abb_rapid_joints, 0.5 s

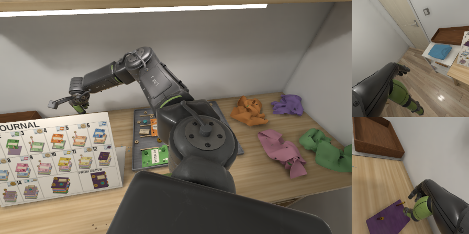R joints 93 55 -119 65 -105 37 -131, 614 -482 97, 0 1 -100, 92 -39 -1, 14, tips 15 26 125, 15 67 125, 6 44 75, -10 40 66, -21 39 59. L joints 126 43 -82 87 89 -98 44, 499 221 523, 0 0 -100, -100 0 0, 96, tips 15 12 123, 21 -106 124, 4 -106 125, -13 -107 122, -28 -104 102. Torso joints 449. Base. Head -75 45. Camera 46 -80 621, 18 -69 -70, -97 -26 0
T_ROB_R: MoveAbsJ [92.7,54.6,-119.1,64.6,-105.4,37.1,-131.1], vmax, fine, tool0;
T_ROB_R: g_MoveTo 14.1;
T_ROB_R: Set_thumb [15.2,26.1,124.7];
T_ROB_R: Set_index [15.0,66.9,125.3];
T_ROB_R: Set_middle [6.3,43.5,74.5];
T_ROB_R: Set_ring [-9.9,39.9,66.2];
T_ROB_R: Set_little [-20.9,39.1,59.3];
T_ROB_L: MoveAbsJ [126.4,43.5,-81.8,87.2,89.1,-97.7,43.7], vmax, fine, tool0;
T_ROB_L: g_MoveTo 96.0;
T_ROB_L: Set_thumb [15.0,12.0,123.1];
T_ROB_L: Set_index [21.1,-105.6,124.2];
T_ROB_L: Set_middle [4.0,-106.2,125.3];
T_ROB_L: Set_ring [-12.5,-106.9,121.5];
T_ROB_L: Set_little [-28.1,-104.4,102.2];
Set_torso [449.2];
Set_base [0.0,0.0,0.0];
Set_head [-75.0,44.7];

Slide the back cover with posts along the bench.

T_ROB_R: MoveAbsJ [92.2,54.0,-119.1,63.7,-105.5,36.6,-131.0], vmax, fine, tool0;
T_ROB_R: g_MoveTo 14.4;
T_ROB_R: Set_thumb [15.4,25.9,124.8];
T_ROB_R: Set_index [14.8,66.9,125.5];
T_ROB_R: Set_middle [6.2,43.4,74.6];
T_ROB_R: Set_ring [-10.0,40.0,66.4];
T_ROB_R: Set_little [-20.6,39.1,58.6];
T_ROB_L: MoveAbsJ [126.3,43.5,-81.8,87.2,89.1,-97.7,43.7], vmax, fine, tool0;
Set_base [-0.1,-0.1,0.0];
